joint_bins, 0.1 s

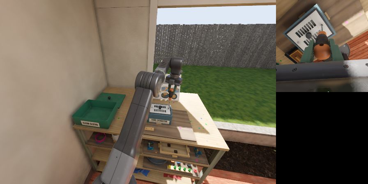R joints 51 57 24 0 99 14, 447 -585 1147, -1 1 -100, -91 -41 0, 31. Torso joints 512. Camera -88 -41 1577, 77 -37 -52, -43 -90 0

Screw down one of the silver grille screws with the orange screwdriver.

128 128 129 128 128 172 49 128
